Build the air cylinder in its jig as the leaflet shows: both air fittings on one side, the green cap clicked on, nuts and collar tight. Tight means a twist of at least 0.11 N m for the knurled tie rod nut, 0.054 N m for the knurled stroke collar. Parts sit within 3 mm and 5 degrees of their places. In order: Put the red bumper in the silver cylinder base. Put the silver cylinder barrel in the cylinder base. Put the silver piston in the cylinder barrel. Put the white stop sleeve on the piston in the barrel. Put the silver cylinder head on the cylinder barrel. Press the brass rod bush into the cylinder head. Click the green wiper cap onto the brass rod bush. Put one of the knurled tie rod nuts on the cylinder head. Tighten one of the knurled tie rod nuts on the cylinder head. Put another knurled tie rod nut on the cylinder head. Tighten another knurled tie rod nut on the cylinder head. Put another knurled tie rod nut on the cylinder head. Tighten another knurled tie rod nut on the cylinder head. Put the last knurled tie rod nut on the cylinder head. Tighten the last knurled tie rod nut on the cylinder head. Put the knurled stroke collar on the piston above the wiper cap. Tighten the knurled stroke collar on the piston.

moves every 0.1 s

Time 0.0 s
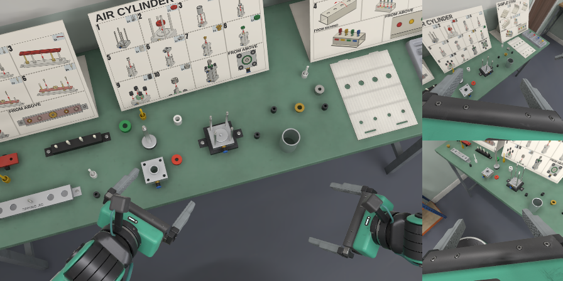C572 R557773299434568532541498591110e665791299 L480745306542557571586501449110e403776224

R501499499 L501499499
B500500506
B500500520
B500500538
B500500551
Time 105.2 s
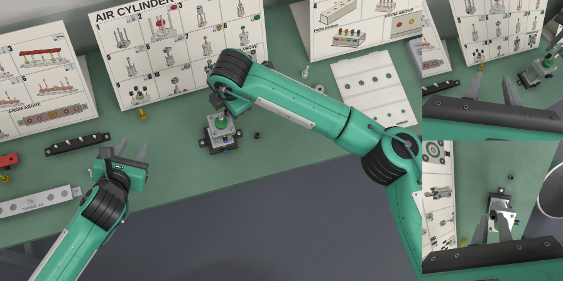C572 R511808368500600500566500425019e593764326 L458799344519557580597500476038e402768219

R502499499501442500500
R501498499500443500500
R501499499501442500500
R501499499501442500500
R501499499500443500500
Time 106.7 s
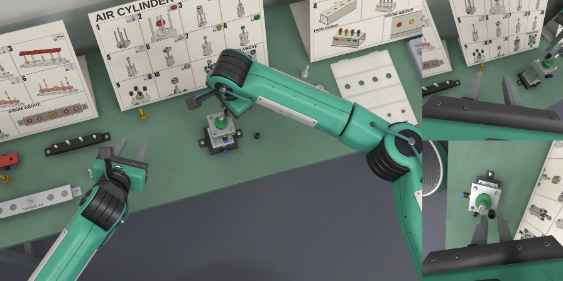C572 R511808368500600500429500571019e595760326 L458799344519557580597500476038e402767219

R501501499500442500500
R501504498501442500500
R500505497501443500500
R500504498500443500500
R501502499500450500500
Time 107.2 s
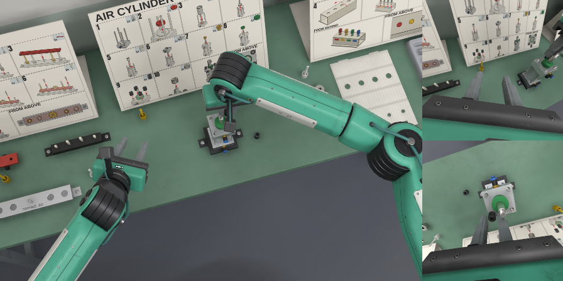C572 R510810368500600500404500472019e595759326 L458799344519557580597500476038e402768219

R501500499501465500500
R502499499501480500481
hold
hold
hold
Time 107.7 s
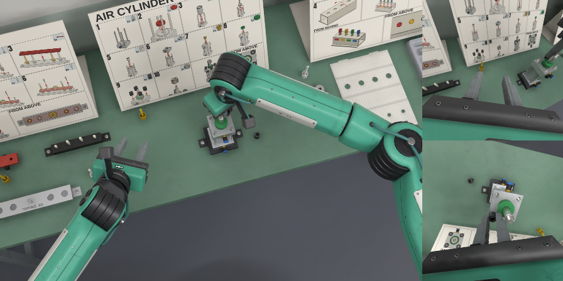C572 R510810368500600500420500441014e595759327 L458799344519557580597500476038e402768219

R501499499499513500500
R501499499499537501500
R501499499500554501500
R501499499500560501500
R501499499499560501500
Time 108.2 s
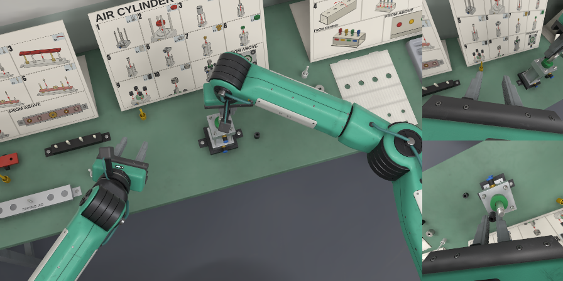C572 R511810368500600501400500506014e595759326 L458799344519557580597500476038e402768219

R501499498499560501500
R501499499499560501500
R501499499500560501500e497508499
R500498499500561501500
R500498499500560501500
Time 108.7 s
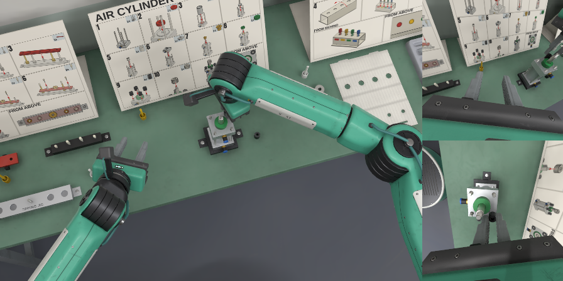C572 R511810368500600500461500592014e594762326 L458799344519557580597500476038e402768219

R501499499500560501500
R501499499500560501500
R501499499499561500500
R501498499499561500500
R501498499499560501500
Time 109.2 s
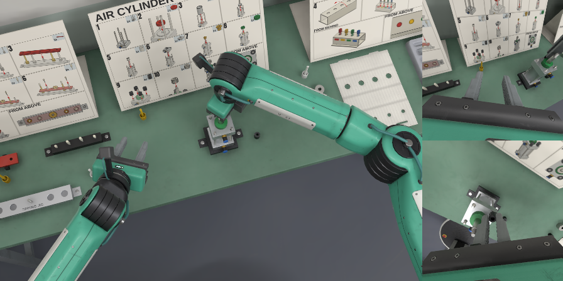C572 R511810368500600500566500576014e594763326 L458799344519557580597500476038e402768219

R501498499500560501500
R501498499500560501500
R501498499499560501500
R501498499499560501500
R501498500500560500500
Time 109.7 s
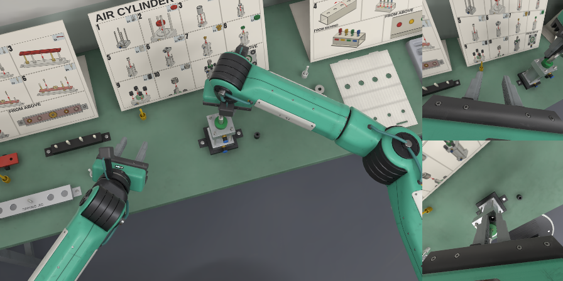C572 R510810367500600500597500474014e594765326 L458799344519557580597500476038e402768219

R501498500500560500500e494506498
R501498499500561501500
R501498499500561501500
R501498499499560501500
R501498499499551501500
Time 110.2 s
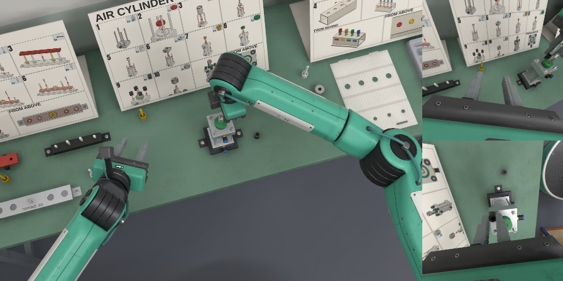C572 R510810368500600500520500402014e593768326 L458799344519557580597500476038e402768219

R502498499500537500500
R502498499500521500500
hold
hold
R501498499500500500500
hold
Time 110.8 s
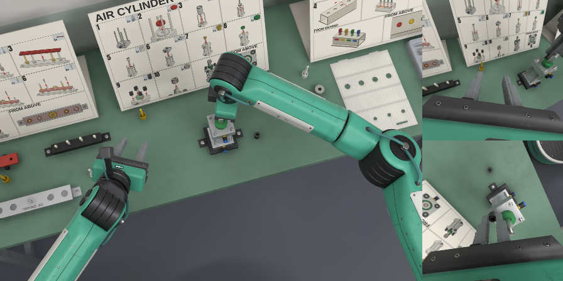C572 R510810368500600500484500401014e593768325 L458799344519557580597500476038e402768219

R501498499500500500510
R501498499500500500505
hold
hold
R502497500500493500500
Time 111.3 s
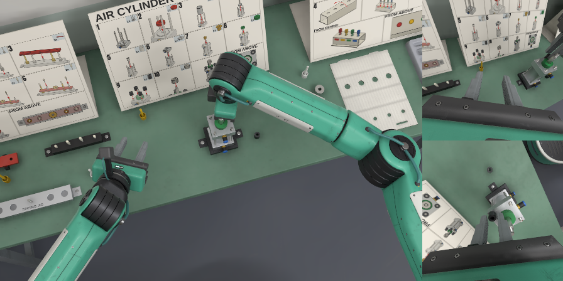C572 R510810368500600500485500401019e593768325 L458799344519557580597500476038e402768219

R503493501500481500500
R503492501500467500500
R502494500500453500500
R502497500501445500500
R501498499501443500500
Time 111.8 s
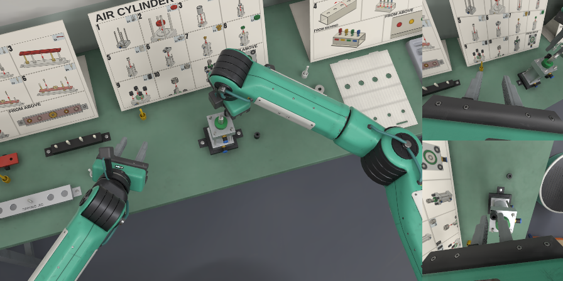C572 R511808368500600500558500418019e593765326 L458799344519557580597500476038e402768219

R501499499500443500500
R501499499500443500500
R501499499501442500500
R502499499501442500500e497499500
R502499499500443500500
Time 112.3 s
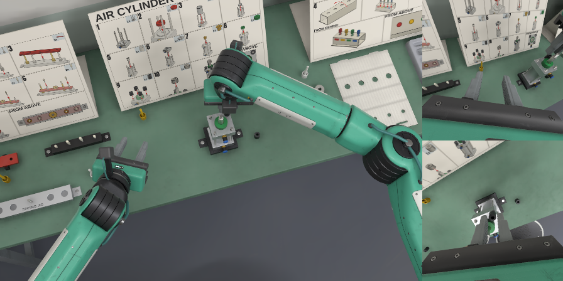C572 R511808368500600500599500511019e594763326 L458799344519557580597500476038e402768219

R501499499500442500500
R501498499501442501500
R501498499501443501500
R502499499500442500500
R501499499500442500500
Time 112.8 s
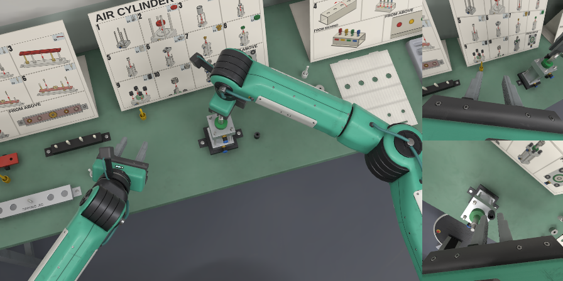C572 R511808368500600500538500593019e594761326 L458799344519557580597500476038e402768219

R501499499501442500500
R502499499501443500500
R502499499500443500500
R501499499500442500500
R501499499501442500500
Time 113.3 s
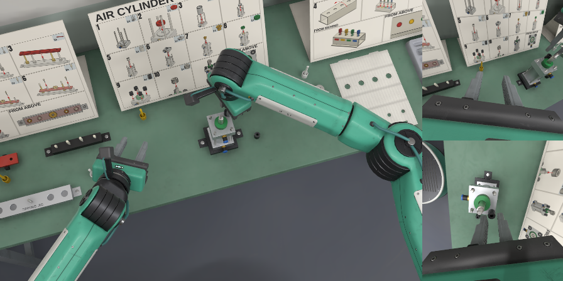C572 R511808368500600500437500578019e594759326 L458799344519557580597500476038e402768219

R501499499501443500500
R501500499500443500500
R501504498500442500500
R501506498500442500500
R501505498501442500500
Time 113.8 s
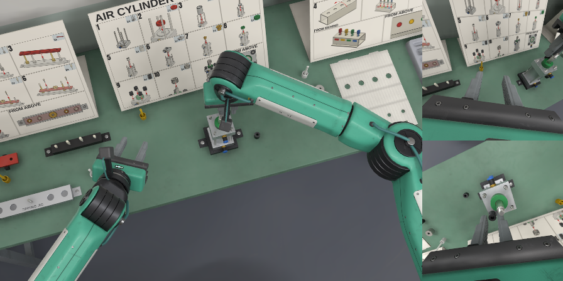C572 R510810368500600500402500483019e595759327 L458799344519557580597500476038e402768219

R501502498501451500500
R501500499500465500500
R501499499500480500481
R501499499500491500500
hold
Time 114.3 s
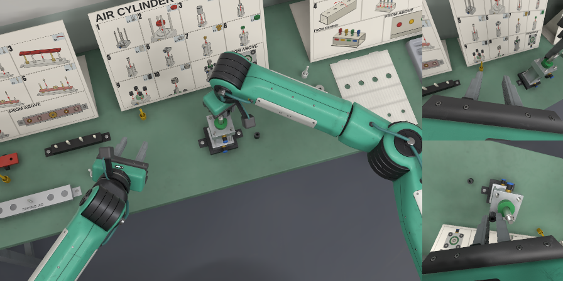C572 R510810368500600500420500440014e595759327 L458799344519557580597500476038e402768219

hold
R501498499500514500500
R501498499500538500500e495505499
R501498499500554500500
R501498499500559501500
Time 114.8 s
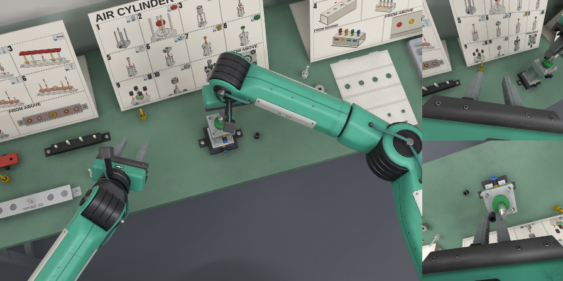C572 R510810368500600500400500494014e594760326 L458799344519557580597500476038e402768219

R501498499500560501500
R501498499499560501500
R501498499499560501500
R501498499500561501500
R501498499500561500500
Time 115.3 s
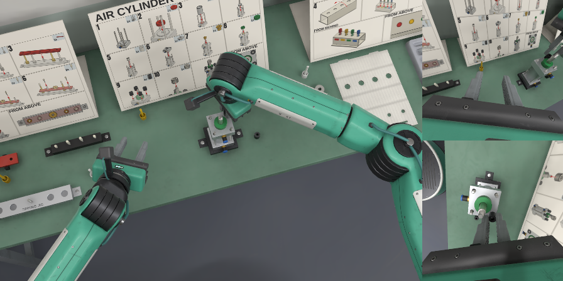C572 R510810368500600500451500587014e595761326 L458799344519557580597500476038e402768219

R501498499499560500500
R501498499499559501500
R502498499500560501500e498507499
R502498499500560500500
R501498499499561500500
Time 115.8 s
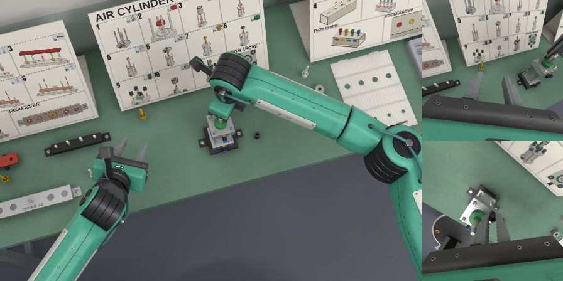C572 R510810368500600500556500583014e594763326 L458799344519557580597500476038e402767219

R501498499499560500500
R501498499500561501500
R501498499500561500500
R501498499499561500500
R501498499499560500500
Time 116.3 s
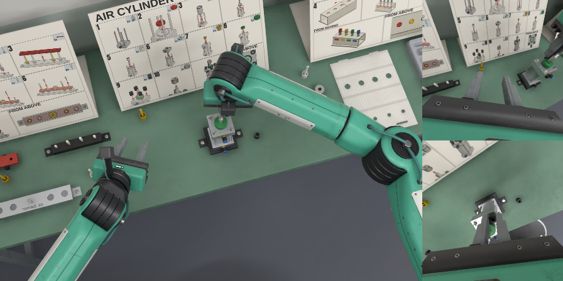C572 R511810368500600500599500486014e594764326 L458799344519557580597500476038e402767219

R501499498500560501500
R501499498500561501500
R501499499500561500500e494507498
R500499499499561500500
R500499499499561501500
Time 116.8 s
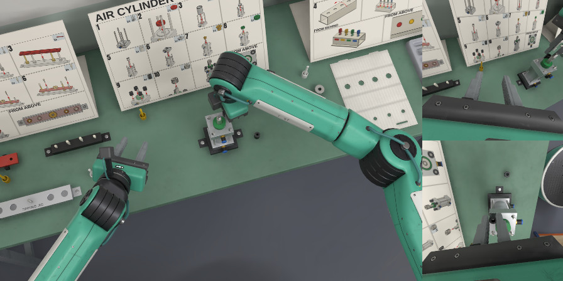C572 R510810368500600500531500405014e593767325 L458799344519557580597500476038e402768219

R501500499500552501500
R501501500500537500500
R501500500500522500500
hold
hold
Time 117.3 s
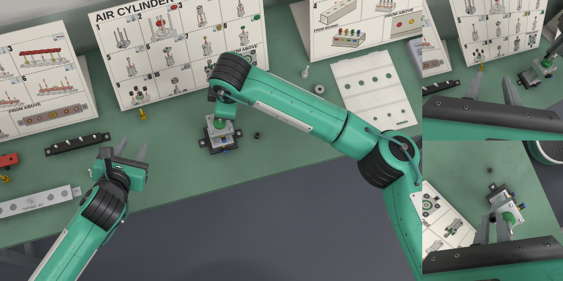C572 R510810367500600500484500401014e592769325 L458799344519557580597500476038e402768219

hold
R501500500500500501510
R501500500500500501505
R502500500500500500500
hold
R502494499
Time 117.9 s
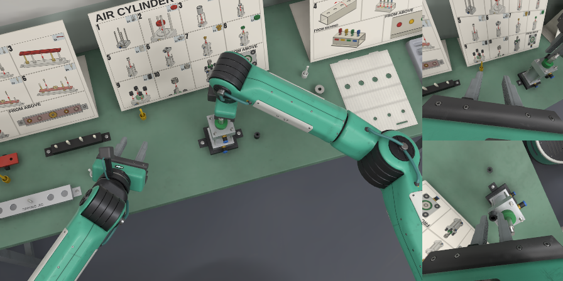C572 R510810368500600500483500401019e593769325 L458799344519557580597500476038e402768219

R502486499
R501479499
R501475499
R501475499
R502478499
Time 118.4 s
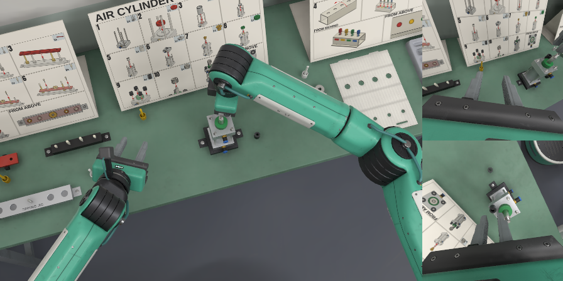C572 R510800368500600500483500401019e592763326 L458799344519557580597500476038e402768219

R502485499
hold
R501498499
hold
hold
R506499499500494498500 L498502497497502501492
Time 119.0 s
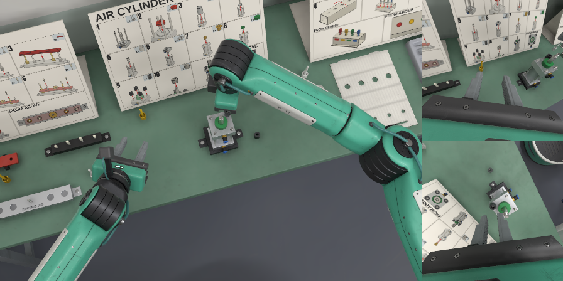C572 R510797368500600500483500401019e592761326 L458799344519557580597500476038e402768219

R511500499500488496500 L495506494494505502500
R515500500500483494500 L491511491490507503500
R518500500500478492500 L489515488487509504500
R523501501502471490500e508484503 L485518486484512506500e500498502
R528502502504466488500e515475504 L482521484482513507500e502493509
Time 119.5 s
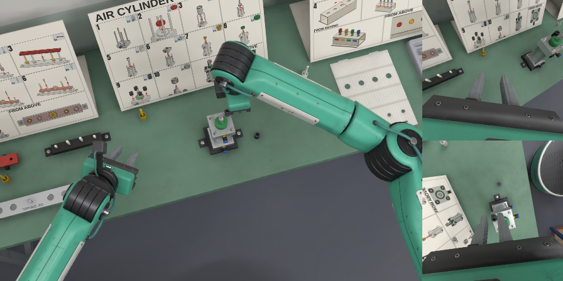C572 R518797368512599503520500402019e595758327 L452806339525573563593500463030e401765218

R530500503505463487500 L481522483481514509500e503491514
R529500503506463487500 L479521482481515511500
R527501504508464489500 L478522481481516512500
R526501505509465491500 L477522481481515513500
R524500504510466492500 L477522482482515514500
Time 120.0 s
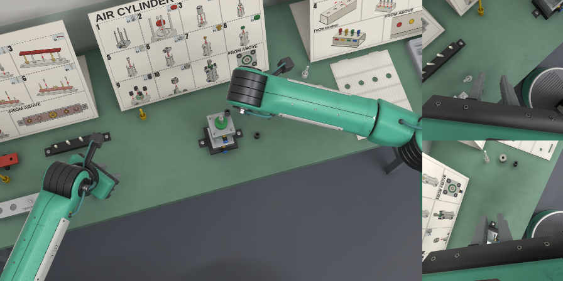C572 R532798371523593529577501436019e610751329 L440818330521594527579500438030e403762225

R522499504510468494500 L477520483484514514500
R519499503510469495500 L480517485487512513500
R518500503510471496500 L483513488490510511500
R517500503511472498500e542505496 L487510491492507509500
R516499503510473500500e542508495 L492506494495505507500e503497509
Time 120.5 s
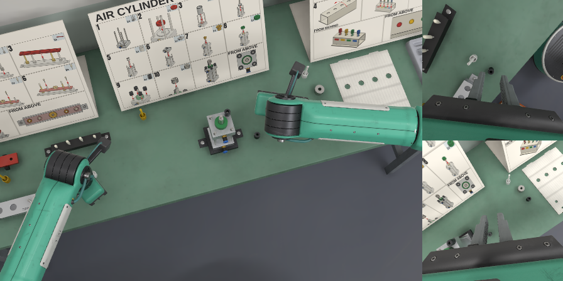C572 R542798373507583555599500488019e631749328 L429827323504600502564499423030e405762231

R515499502510474500500e544506492 L496502497497503504500
R514498501509475501500
R513500500509476502500 L501500499
R513499501509476503500
R513500500508475503500
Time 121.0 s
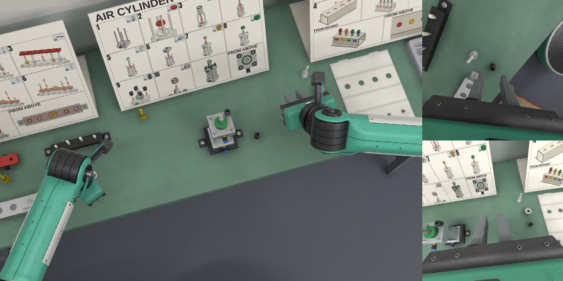C572 R549798374476572565594500535019e654753322 L428828322500600499562499422030e405761232

R513499499508475504500e540507482 L501499499
R512498499507477505500e537505481
R511499498506479505500e532505483
R508500498504484504500e522505487
R505499499503490503500e513502492
